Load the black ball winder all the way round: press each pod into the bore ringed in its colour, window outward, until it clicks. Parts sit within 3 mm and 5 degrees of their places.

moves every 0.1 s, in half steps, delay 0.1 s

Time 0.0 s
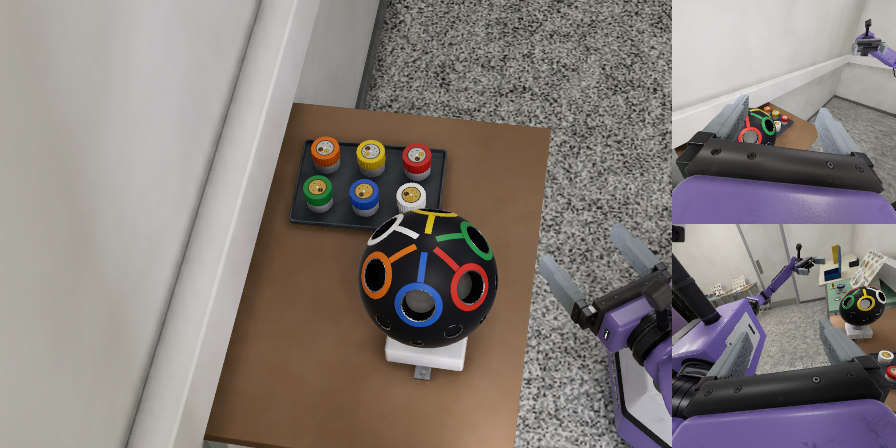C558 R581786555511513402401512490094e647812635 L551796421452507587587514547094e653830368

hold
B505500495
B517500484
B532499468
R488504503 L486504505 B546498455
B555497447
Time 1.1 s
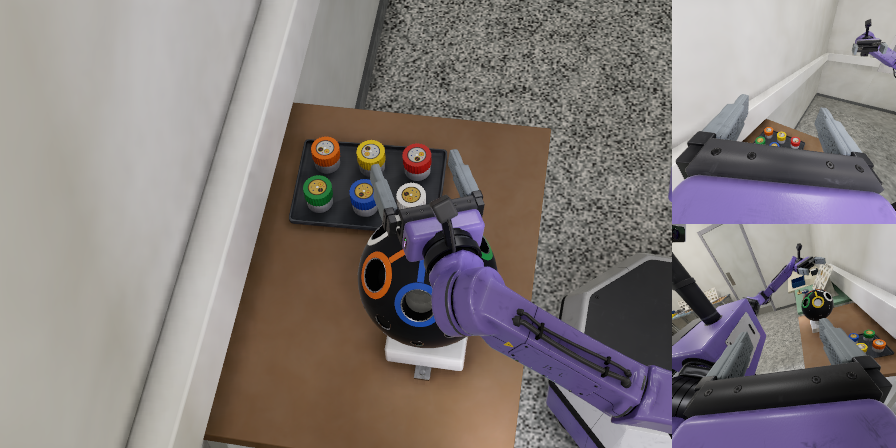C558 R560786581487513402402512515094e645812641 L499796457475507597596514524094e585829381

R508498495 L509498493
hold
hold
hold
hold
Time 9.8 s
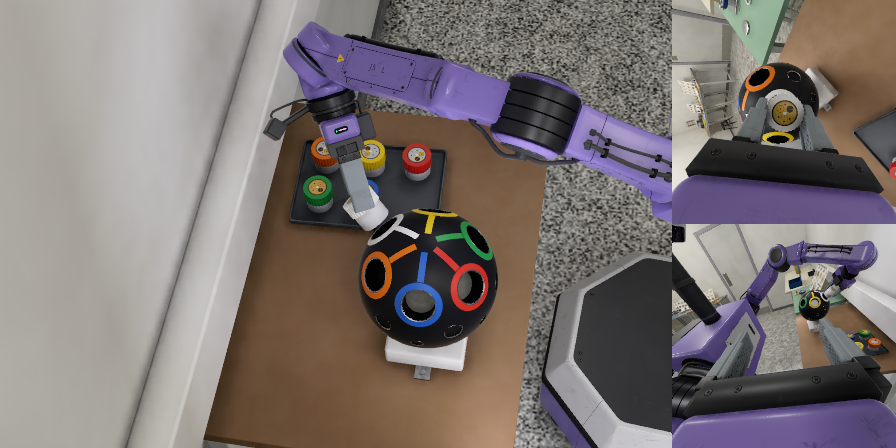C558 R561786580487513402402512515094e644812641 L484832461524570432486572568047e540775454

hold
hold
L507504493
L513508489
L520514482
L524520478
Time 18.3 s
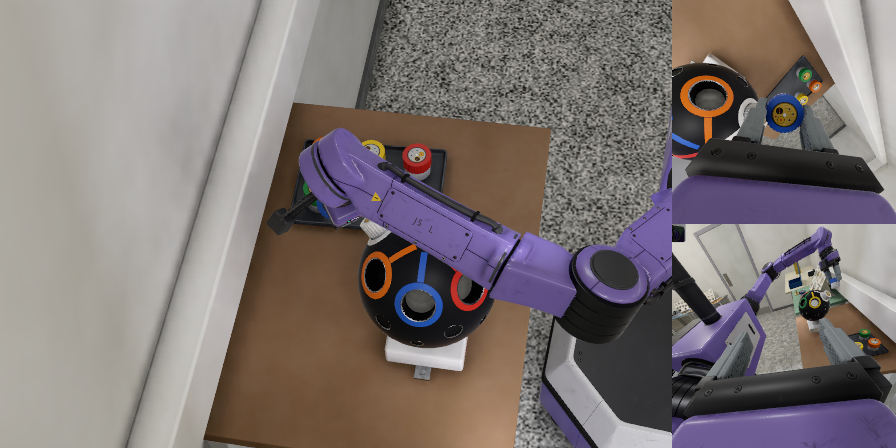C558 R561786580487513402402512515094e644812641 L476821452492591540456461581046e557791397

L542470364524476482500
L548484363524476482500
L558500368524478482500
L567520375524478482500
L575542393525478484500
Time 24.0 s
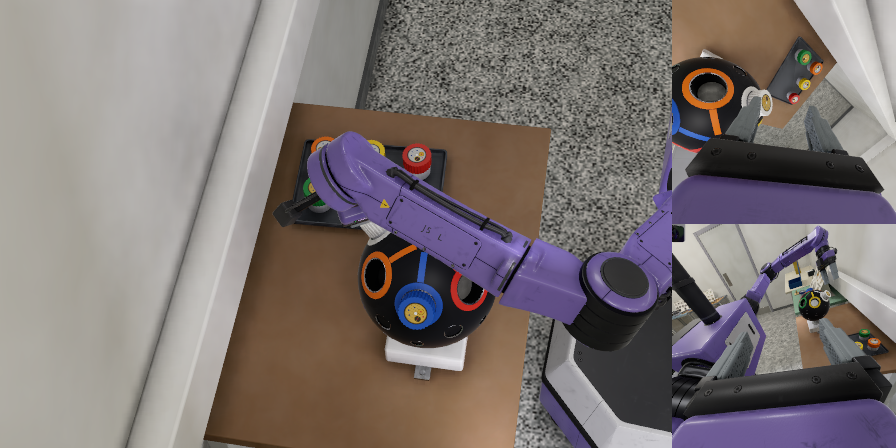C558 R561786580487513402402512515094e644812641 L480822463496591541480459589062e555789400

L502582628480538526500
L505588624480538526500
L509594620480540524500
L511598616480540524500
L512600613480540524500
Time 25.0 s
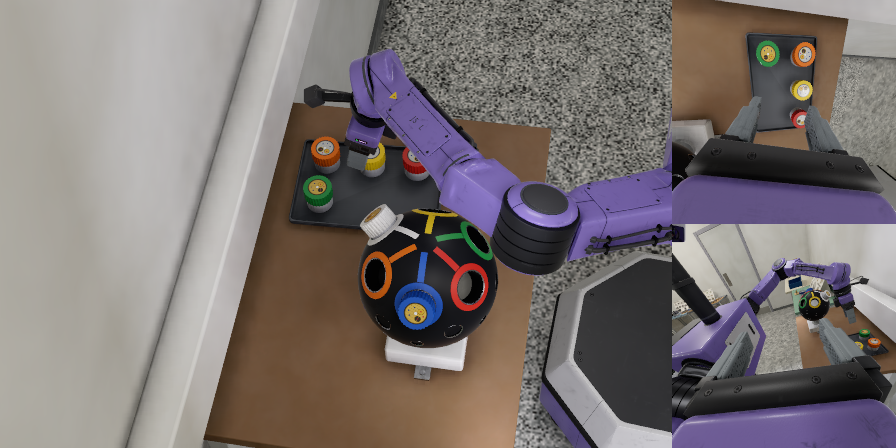C558 R561786580487513402402512515094e644812641 L483859508482596519538489592062e536790427

L508608592484530520500e464532594
L506600570489522513500
L504586546
L502560524
L501534510
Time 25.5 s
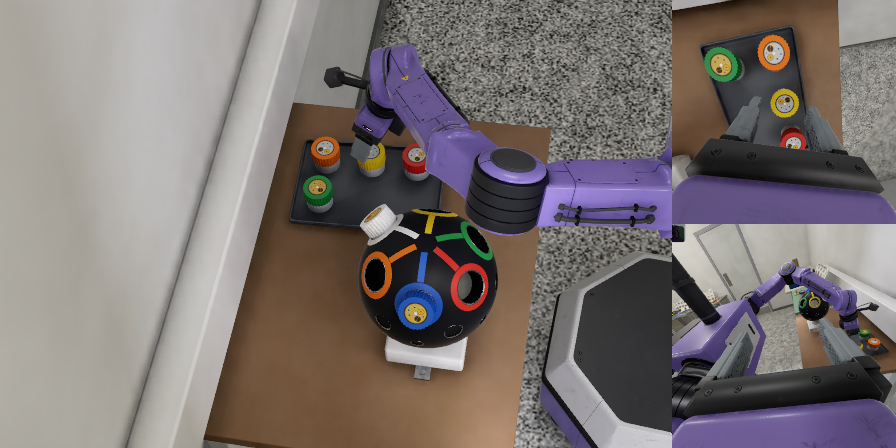C558 R560786580487513402402512515094e644812641 L484878521476596515552500586062e530796442

hold
hold
L500502500500500502500
hold
hold
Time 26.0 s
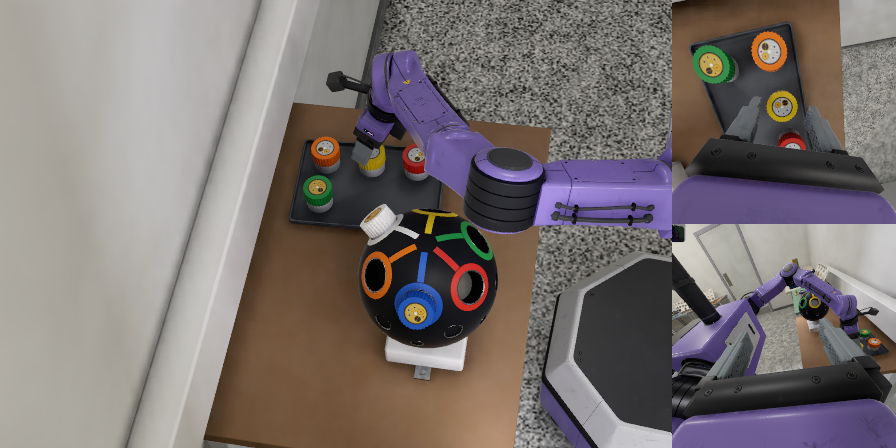C558 R561786580487513402402512515094e644812641 L484879522475596515552500586062e530797442

hold
L498518498
L496536498
L496552498
L496552498
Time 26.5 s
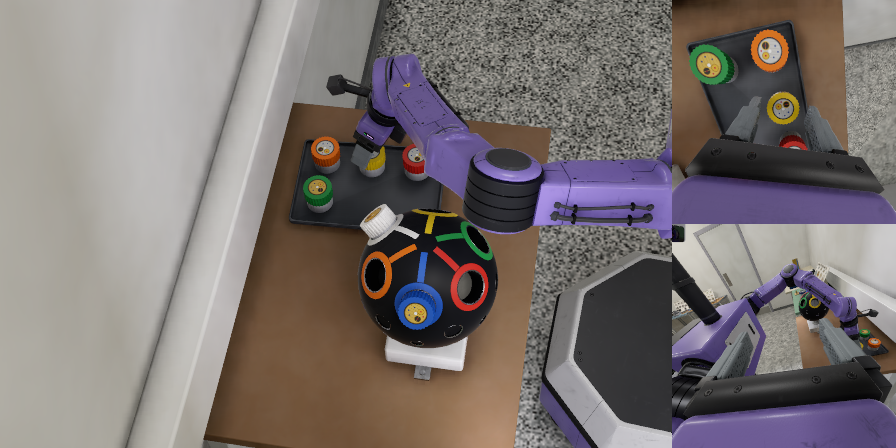C558 R561786580487513402402512515094e644812641 L484884522475596515552500586062e530799443

L498538498
hold
hold
hold
hold
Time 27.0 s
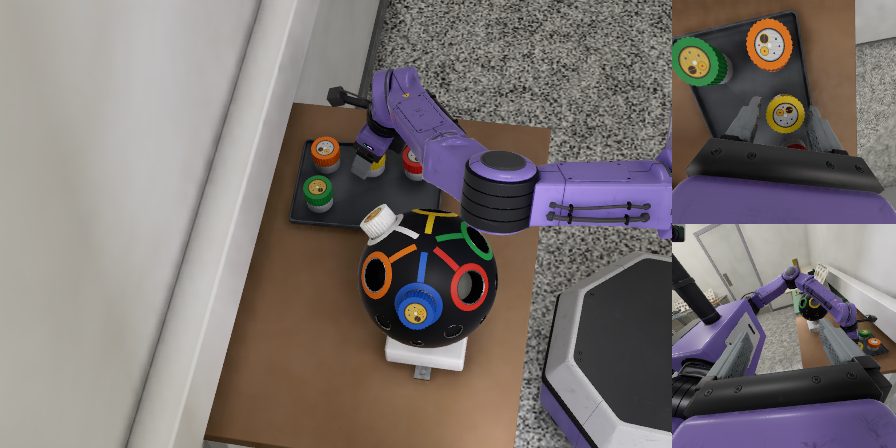C558 R561786580487513402402512515094e644812641 L483888522475596515552500586062e529801444

hold
L500500500500500500460
L500500500500500500460
L500500500500500500460
L500500500500500500490
L500484500500500500490e501500492
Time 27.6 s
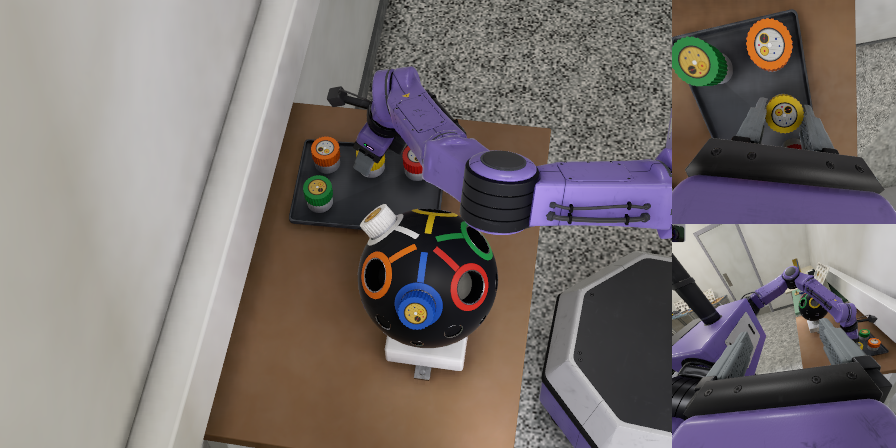C558 R561786580487513402402512515094e644812641 L483888522475596515552500586047e529801444

L500456500500500500490
L503420494494500501500
L511390485482500504500
L523378470470500505500
L534374453461500508500e531412507
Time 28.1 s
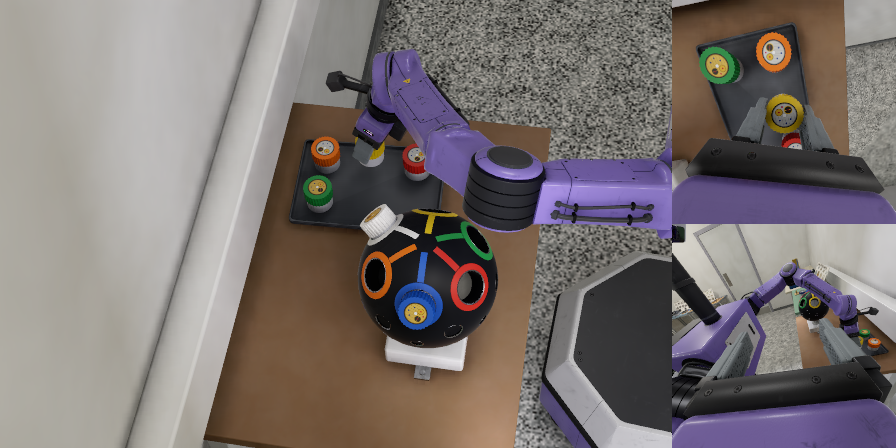C558 R560786580487513402402512515094e644812641 L484874520474596509552506585047e531793443

L543380438455500508500
L550386427451500509500
L553392419449500509500
L556396413449500509500
L558400408449500509500
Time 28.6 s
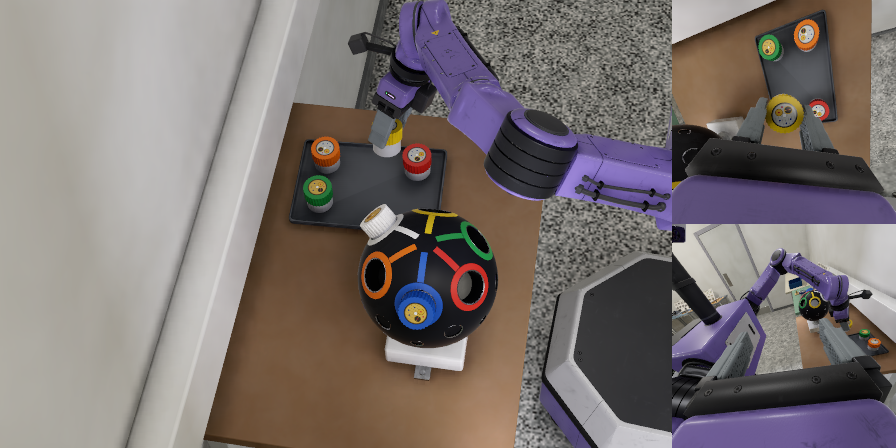C558 R560786580487513402402512515094e644812641 L494852506468592480551535579047e540775443

L562404406449500509500e560422497
L561408402447500509500e564428494
L561414396447498509500
L556424390449498509500
L552438385453498508500
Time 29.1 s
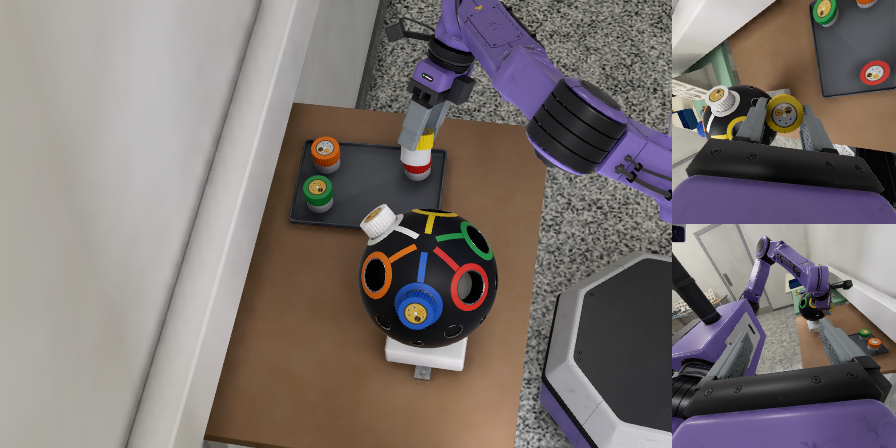C558 R561786580487513402402512515094e644812641 L505835487462578451548562562047e552761441

L540462390461498508500
L523488405474498504500
L510506431
L500512458492500501500
hold
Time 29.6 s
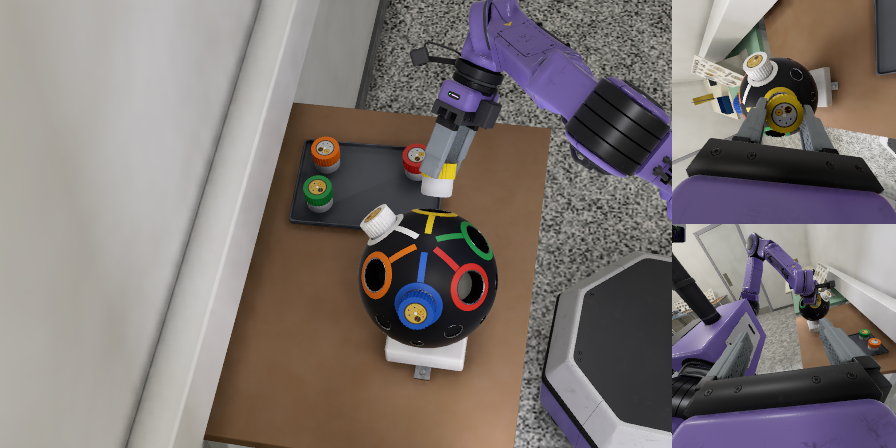C558 R561786580487513402402512515094e644812641 L510831470460568438545573551047e559757434

L499504492498500500500
hold
hold
hold
hold
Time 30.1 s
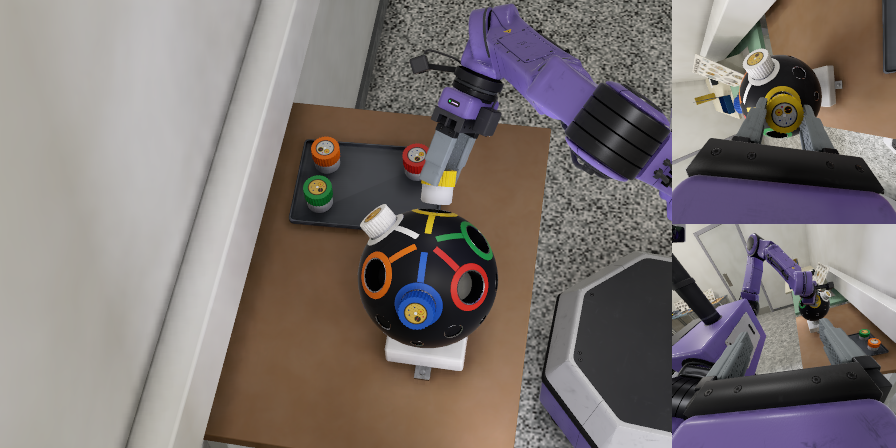C558 R561786580487513402402512515094e644812641 L510832470460567438545574550047e559757434

L499504494
L499510490498500500500
L498516480
L495522472
L493526467e487518473
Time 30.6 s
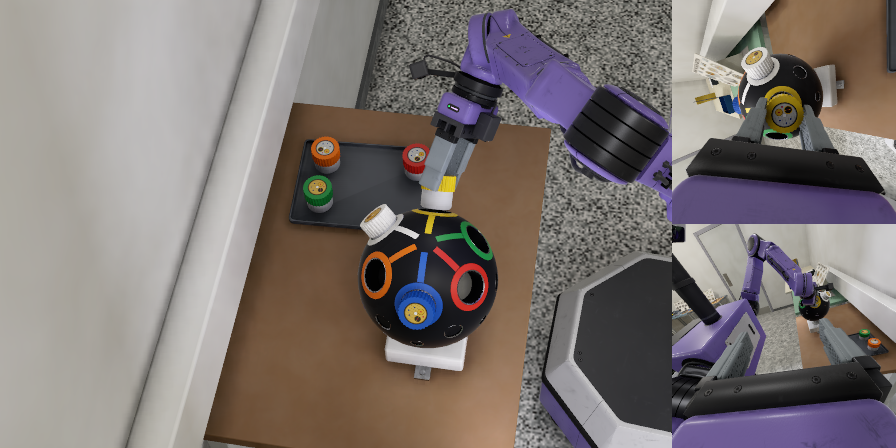C558 R561786580487513402402512515094e644812641 L510834467460567437545574549047e559758432

L491528465e485520471
L491526469e487520473
L491524473
L494518478
hold
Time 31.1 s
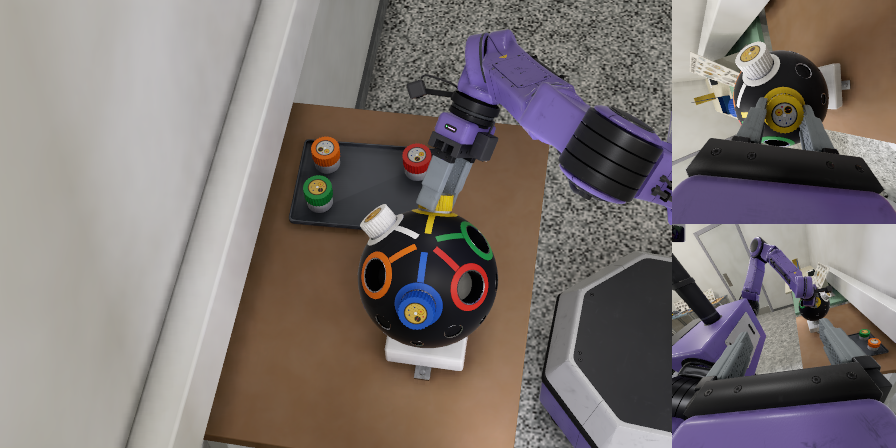C558 R561786581487513402402512515094e644812641 L509837463460567437545574550047e557761428

L495512486
L497506494
L500500502
L503494508
L503492510
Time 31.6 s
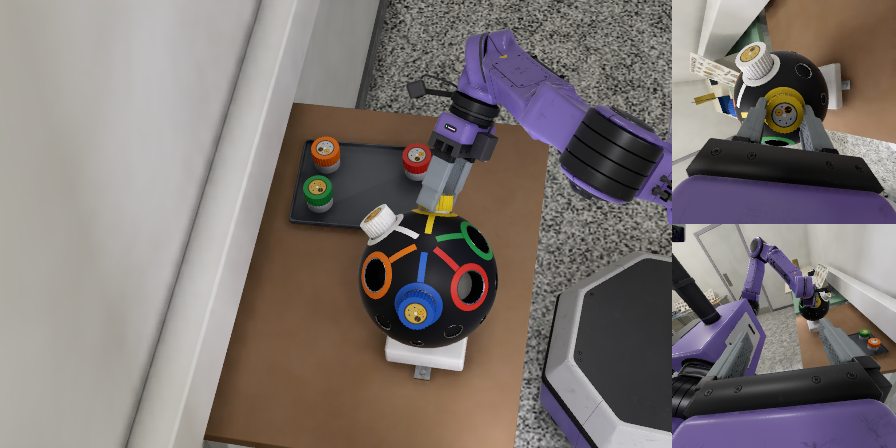C558 R560786580487513402402512515094e644812641 L509837463460567437545574550047e557760429

hold
hold
hold
R504500504 L503492510500500500515
hold
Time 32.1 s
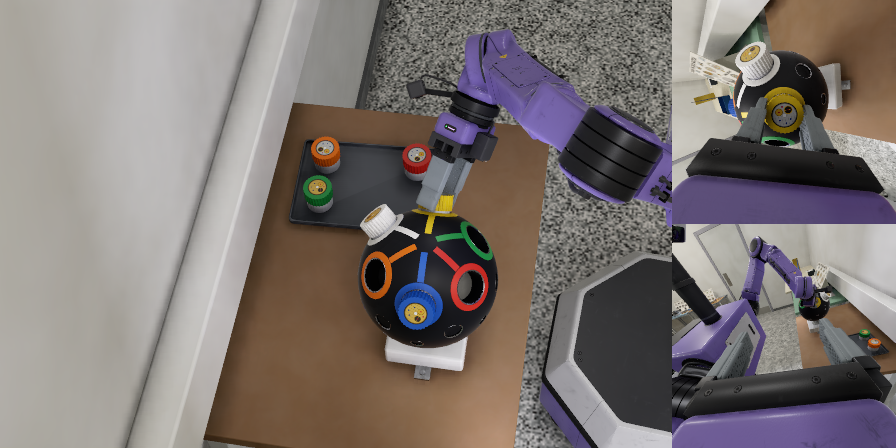C558 R560786580487514402402512515094e644812641 L509837463460567437545574550061e558760429

hold
L502500500
L500498500
L504484520
L504468548502498500500
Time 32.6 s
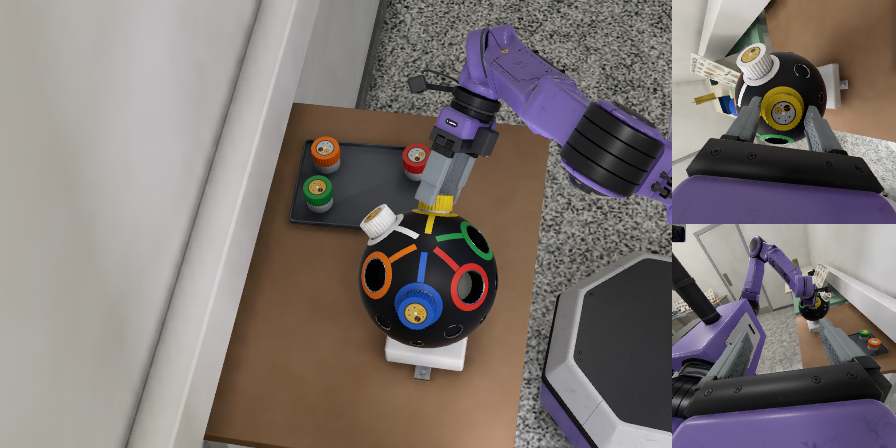C558 R561786580487514402402512515094e644812641 L509836465460567437546574550062e558759430

L495466579510496503500
L477478599520494504500e483500554
L456504607533492507500e462518548
L437528606541490508500e447534539
L427548601547488510500e441546532
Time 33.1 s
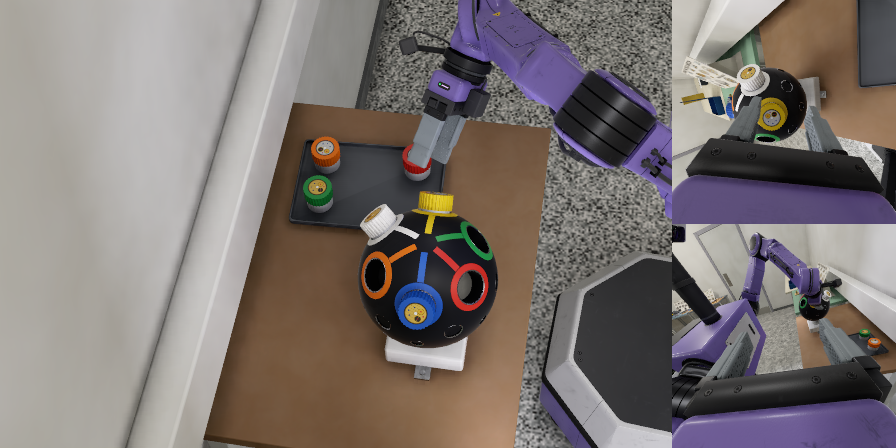C558 R561786580487513402402512515094e644812641 L504833482460573445541568561062e554759441

L421558598549488510500
L418564594551488511500
L416568590551490511500
R500500500 L416572586549490512500
L415574582549490512500
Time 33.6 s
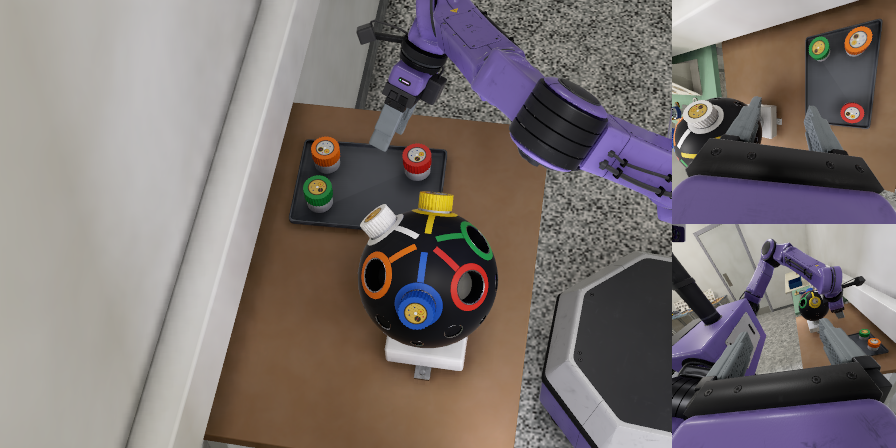C558 R561786580487513402402512515094e644812641 L489845501459585467531547583062e543770446

L417578582549488512500e451570517
L417580580551488513500e455572514
L419584578551488513500e457576514
L422588573549490514500e463576515
L428596567547490512500e465578517
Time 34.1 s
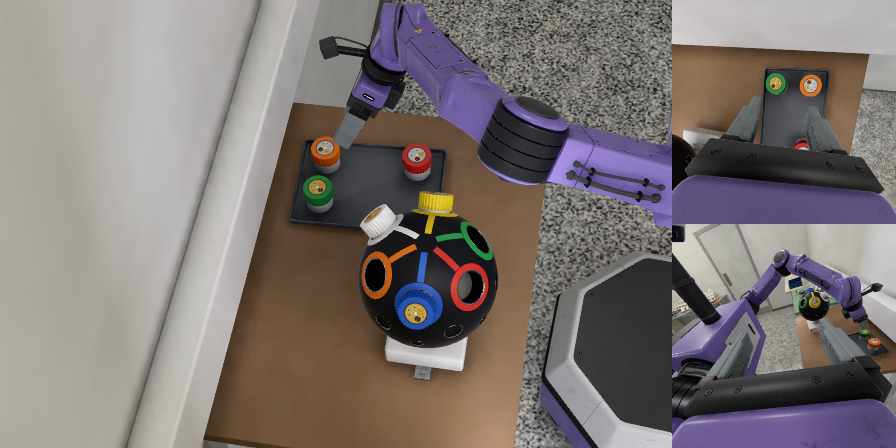C558 R561786580487513402402512515094e644812641 L473860516454588492520519596062e534784450

L437600558543490510500e471576517
L456594542533494507500e477566516
L472582525521496506500e483554514
L487558511e491534507
hold
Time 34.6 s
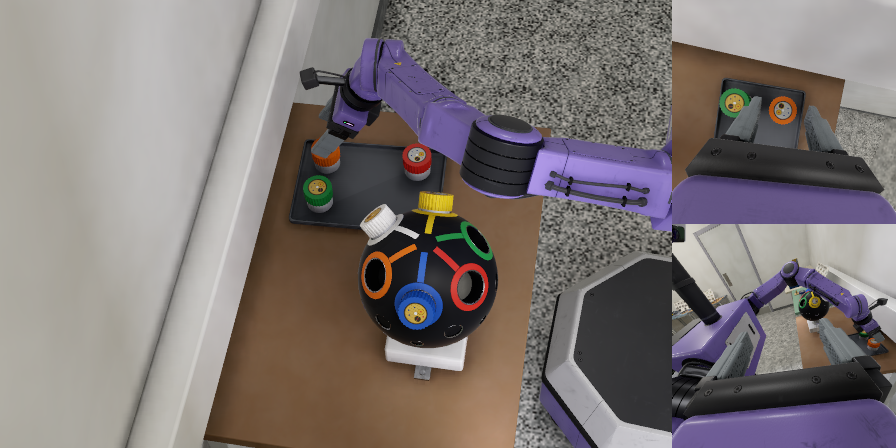C558 R560786580487513402402512515094e644812641 L464877525450586507515501599062e530796454

L498516500
hold
hold
hold
hold
L502516498
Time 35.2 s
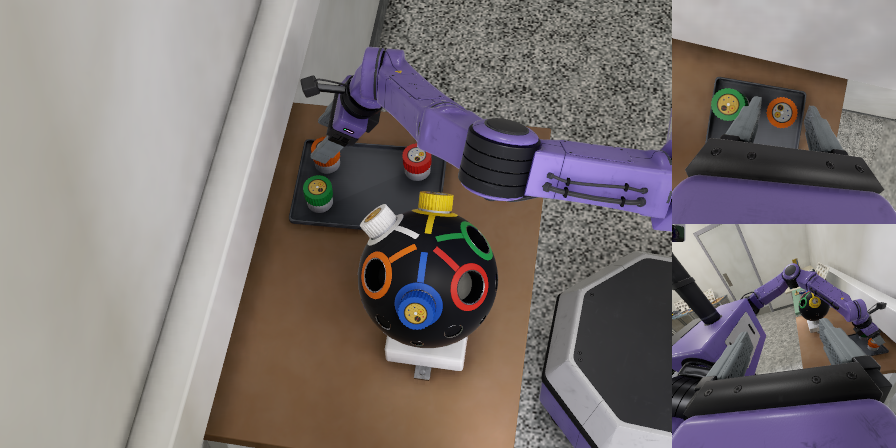C558 R561786580487513402402512515094e644812641 L464879525449586508515500599062e530797454

L502534498
L502548498
L500548500502500500500
L500534498
L500520498
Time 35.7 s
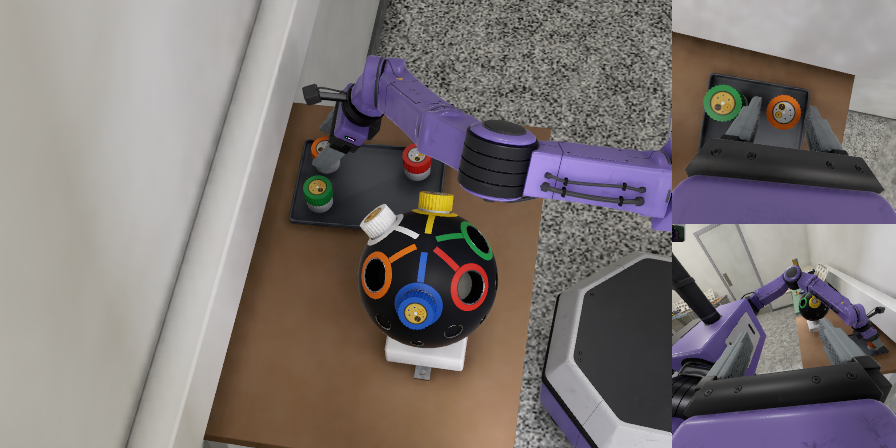C558 R561786580487513402402512515094e644812641 L464886525449586508515500599062e529800456

hold
hold
hold
hold
L500500500500500500460
L500500500500500500460
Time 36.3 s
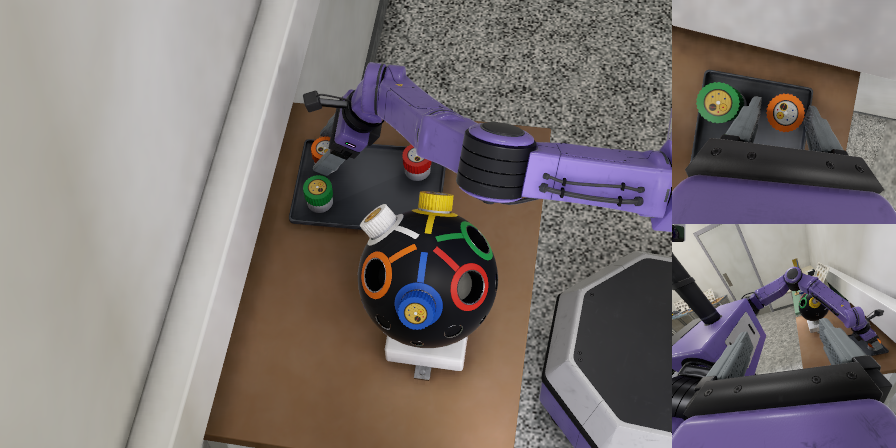C558 R561786580487513402402512515094e644812641 L464888524449586509515499599062e529801456

L500500500500500500460
L500500500500500500490
L500484500500500500490
L500454500500500500490
L501422490500500496500e507464471
L501396472501498490500e510456453
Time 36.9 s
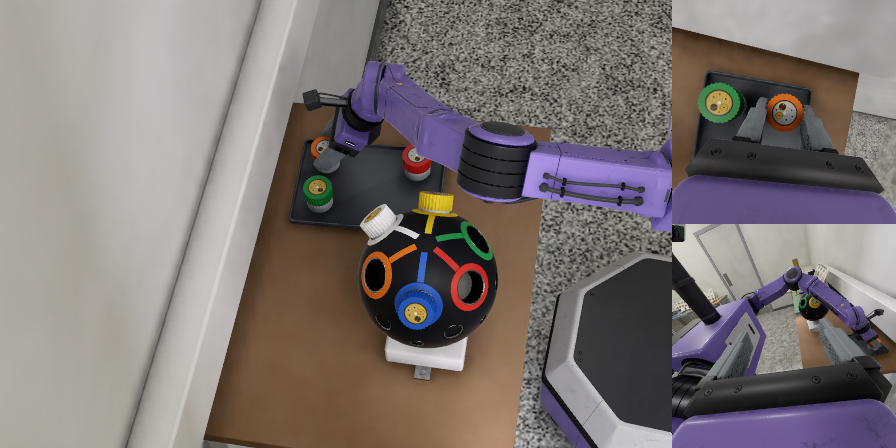C558 R560786580487513402402512515094e644812641 L464884524449586509516499599046e529798454

L501388446504494482500e512458431
L501390422506492473500
L499400404507492467500
L500408392507492465500
L502416385507492463500
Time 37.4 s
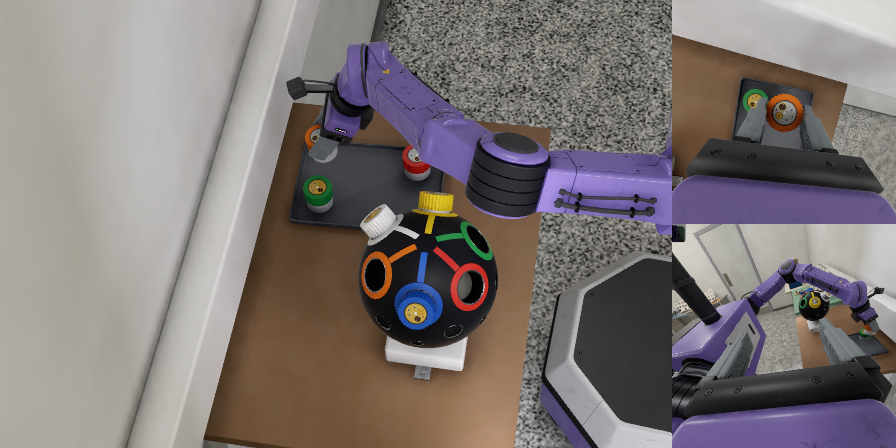C558 R561786580487513402402512515094e644812641 L464864512461592509511495599046e532791439

L501420381507490463500
L501424377507490463500e520498432
L501426375507490463500
L502432371507490463500
L502434371507490463500
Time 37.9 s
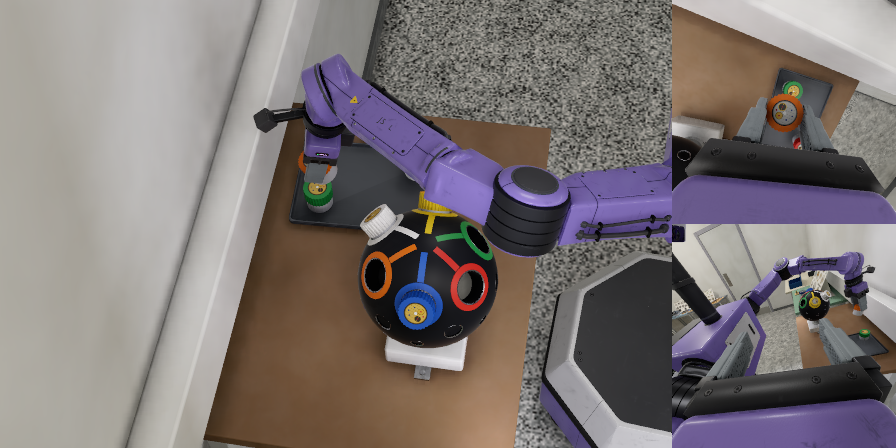C558 R561786580487513402402512515094e644812641 L464849489483598512503488599046e537789426

L504436371507490463500
L506438369507492463500
L510440367509490463500
L512444366509490463500
L518448364507490463500
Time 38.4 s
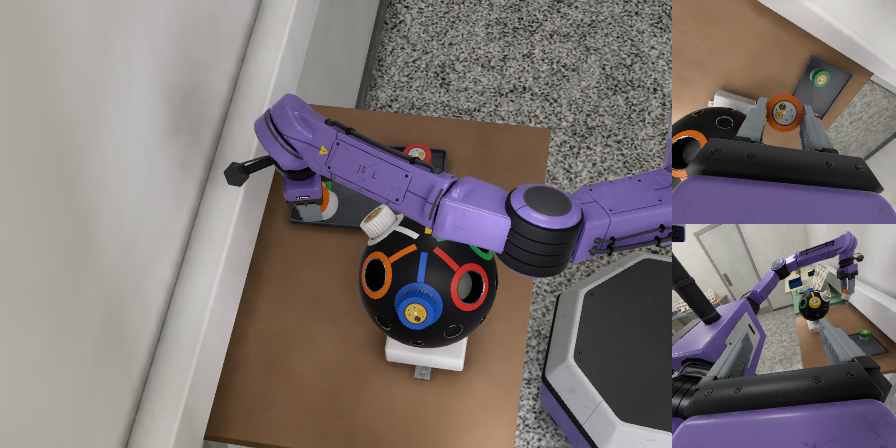C558 R561786580487513402402512515094e644812641 L465837464506598517492483598046e539789421

L524454363507492463500
L532464369505492465500
L543478378505492469500
L551494401504494478500
L554510433503496486500e532510437
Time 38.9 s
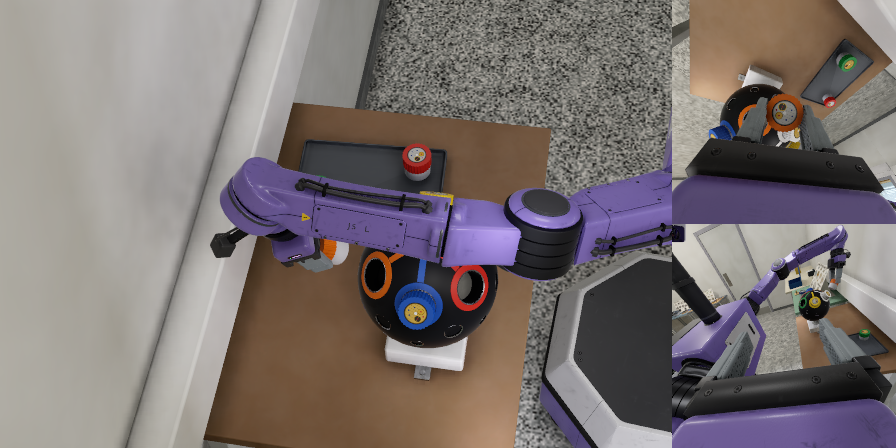C558 R561786580487513402402512515094e644812641 L471829439527594523482481597046e540789419

L547518466
L533516487
hold
hold
hold
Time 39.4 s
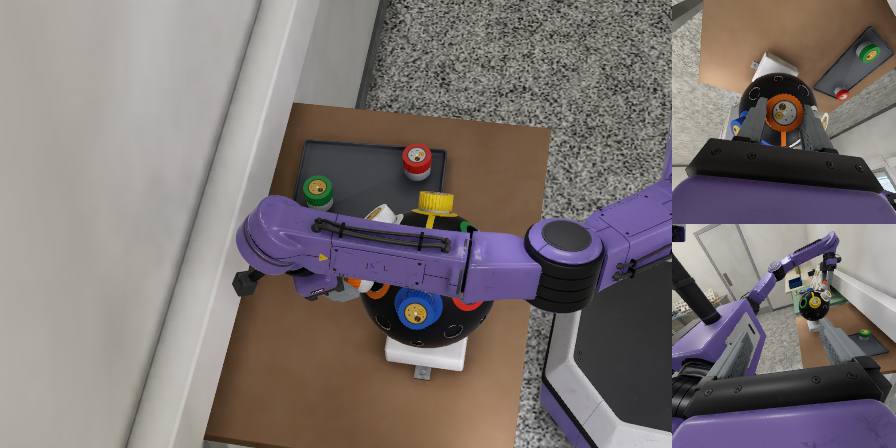C558 R561786580487513402402512515094e644812641 L478832433530592524481481596046e544791411

hold
L502500498
hold
hold
L509506505
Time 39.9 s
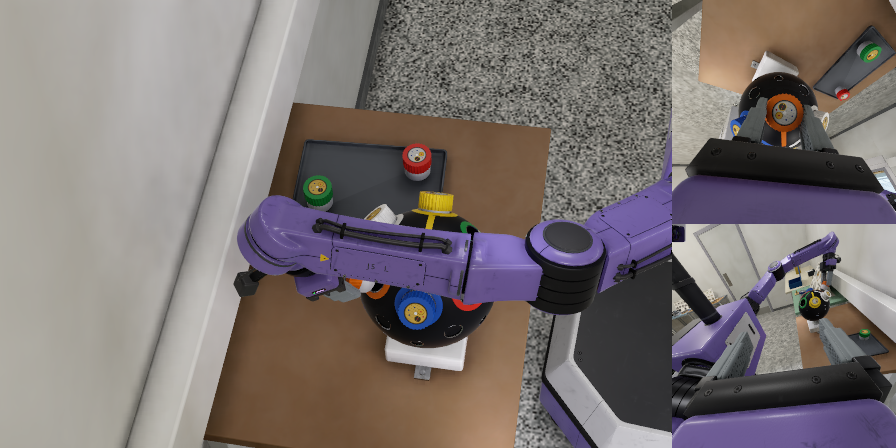C558 R561786580487513402402512515094e644812641 L478832433531592524481481596046e544791411

L517510508498502500500
L525518512
L529522511
L533526511
L531526511
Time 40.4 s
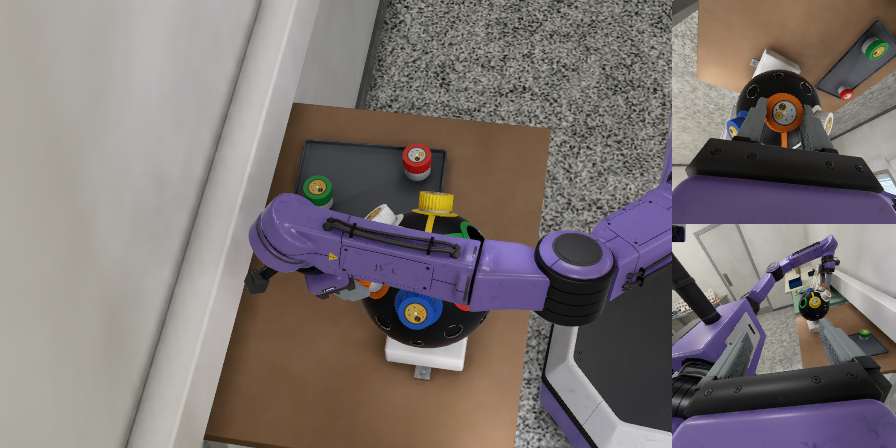C558 R561786580487513402402512515094e644812641 L482835435531592523481482597046e548792406

L529528511
L523526510
L517522507
L517522507
L512516503
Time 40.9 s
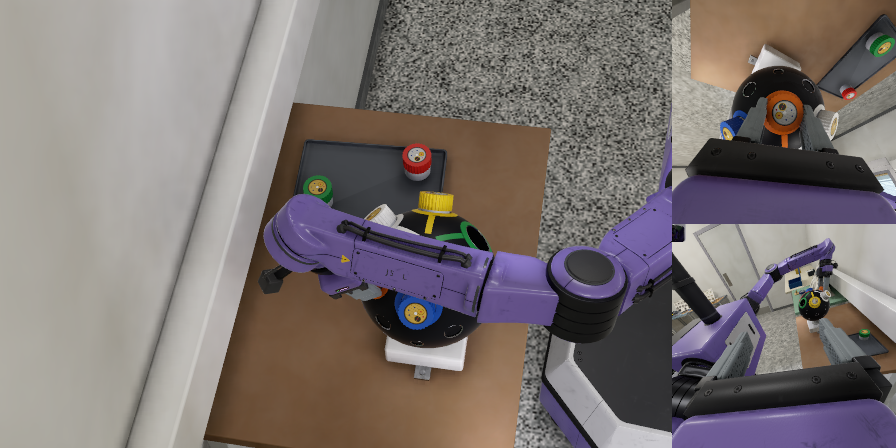C558 R560786580487513402402512515094e644812641 L485837436530593523481482597046e550793402

L506508501500500498500
L500500498
L494494497
L494492497
hold
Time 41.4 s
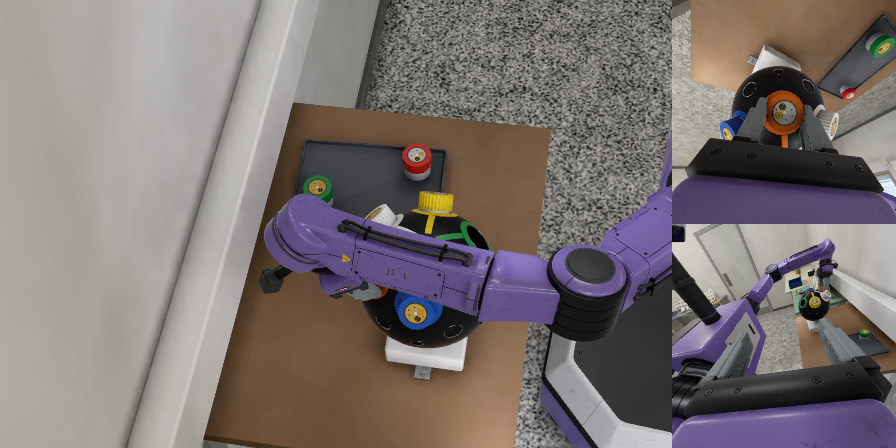C558 R561786580487513402402512515094e644812641 L485837436530593523481482597046e550793403

hold
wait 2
L493492495500500500516
hold
hold
L500500500
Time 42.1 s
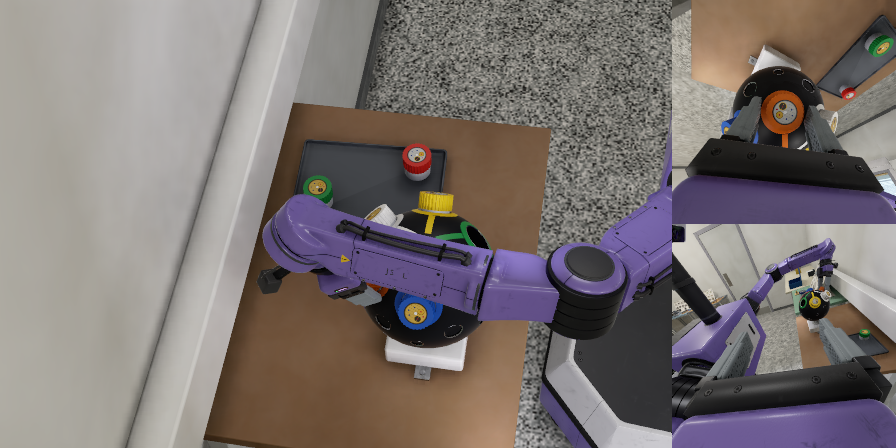C558 R561786580487513402402512515094e644812641 L484836435530592524481481596062e549792404

L490492497
L469474491
L445466497498500502500
L431470518497500508500
L431488553493502517500
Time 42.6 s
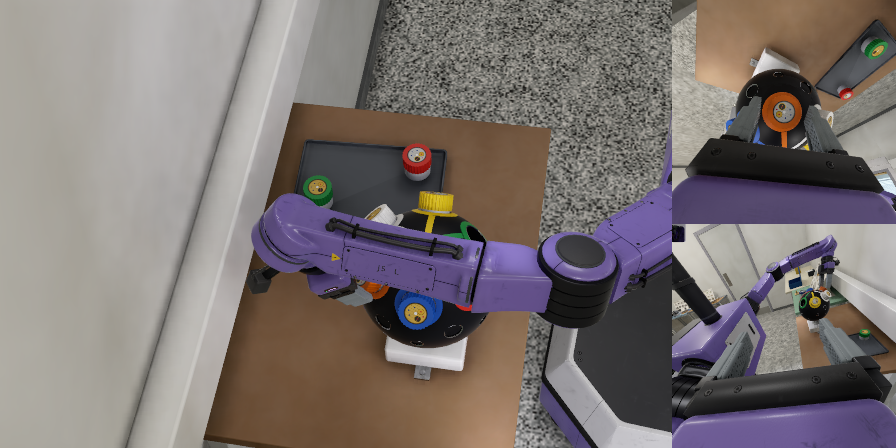C558 R561786580487513402402512515094e644812641 L479833434530593523481482597062e544790411

L436512586492504525500
L446532611491506531500
L457550624489508535500e488506519
L466558630488508539500e491508511
L472566631488508539500
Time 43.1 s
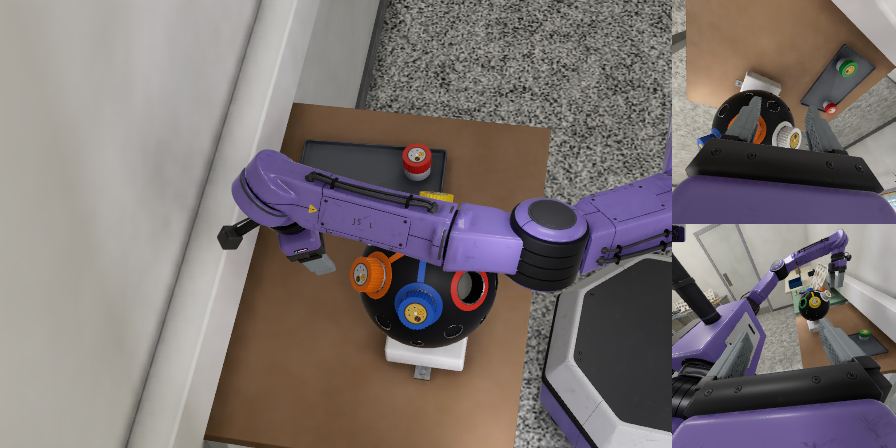C558 R561786580487513402402512515094e644812641 L468837452515597517487485598062e539790419

L478568631490506539500
L482572630490506539500
L486576628490508539500
L487580626490508539500
L489584623492508539500
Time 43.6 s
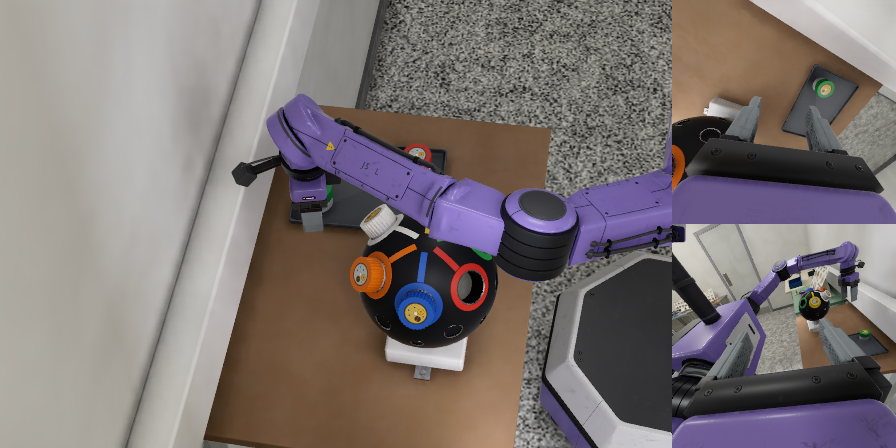C558 R561786580487513402402512515094e644812641 L463850477491599508494492599062e536791425

L491588621492508539500e475516557
L492592613491508537500
L495600603491508535500
L496598583493506529500
L499590558496504520500
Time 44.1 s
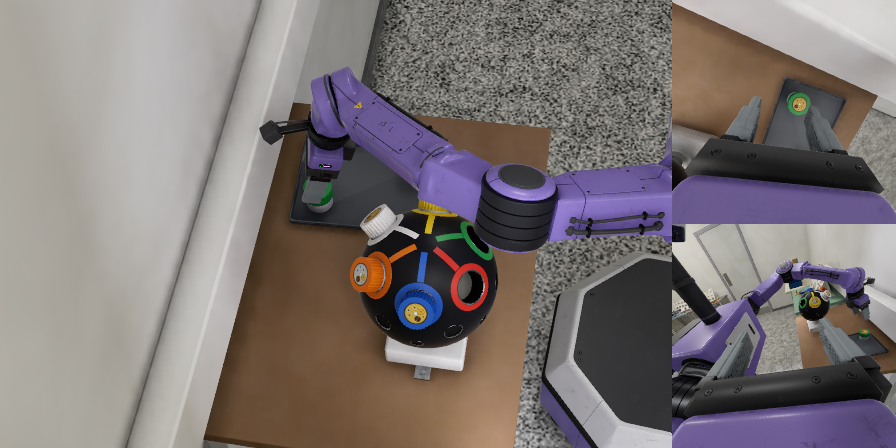C558 R561786580487513402402512515094e644812641 L461868498468595502500498600062e532795437

L499570532
L501544516501502506500
L501522506
hold
hold
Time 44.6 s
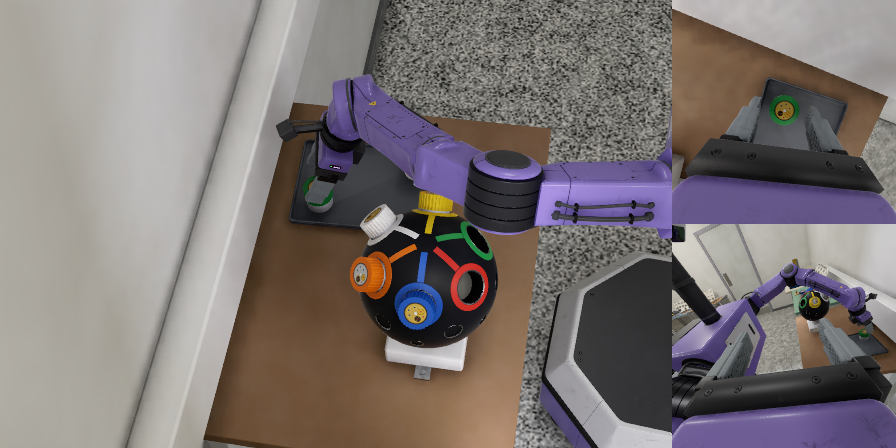C558 R561786580487513402402512515094e644812641 L461879504461592501502500600062e530797442

L500502500
hold
hold
hold
L502518502
L502536504e495520507
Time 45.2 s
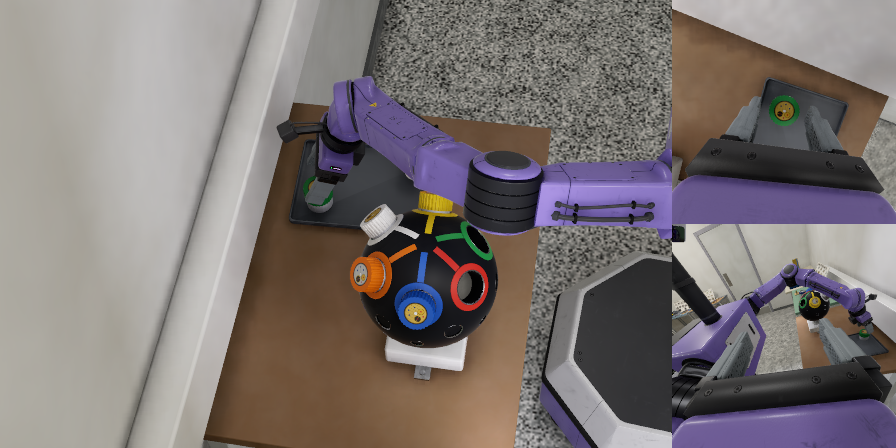C558 R561786580487513402402512515094e644812641 L461880504461592501502500600062e530798442

L502550504e493528509
L500550502500500502500e493530507
L500536500e495520507
hold
hold
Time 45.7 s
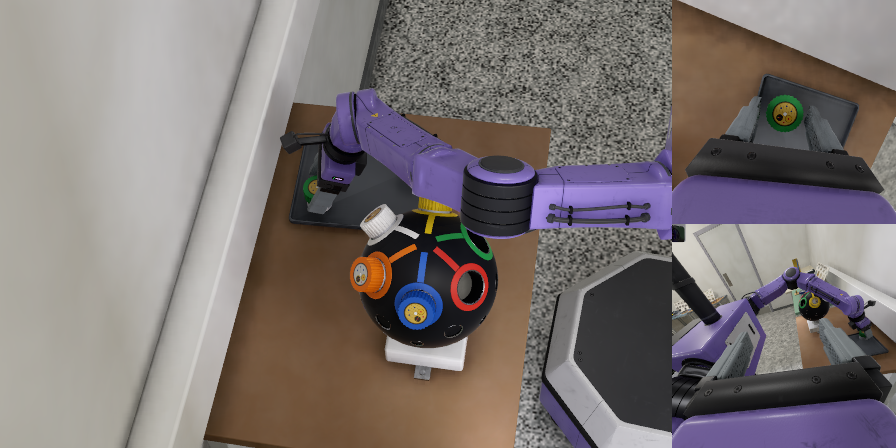C558 R561786580487513402402512515094e644812641 L461888504461592501502500600062e529802443

hold
hold
hold
L500500500500500500460
L500500500500500500460
L500500500500500500460
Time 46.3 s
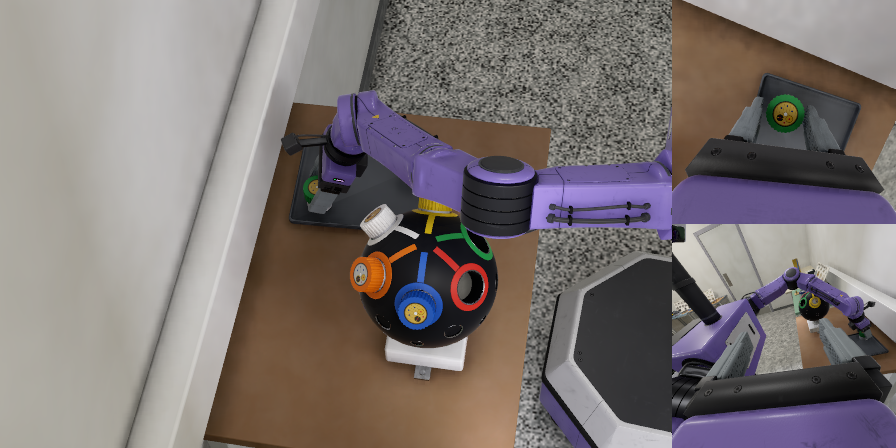C558 R561786580487513402402512515094e644812641 L461888504461592501502500600047e529802443

L500500500500500500490
L500488500500500500490
L500468500500500500490
L500444500
L500422500
L500414500
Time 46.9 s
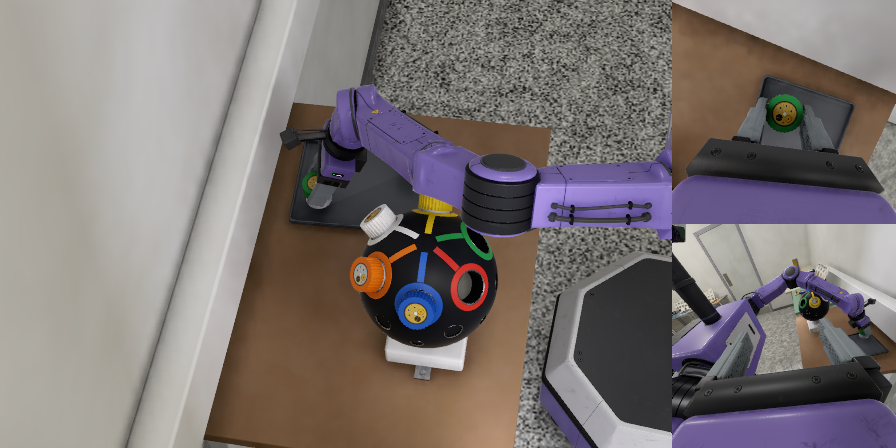C558 R561786580487513402402512515094e644812641 L461881505460592501502500600047e530799442

L502416500e511466485
L502434500
hold
L500480500
hold
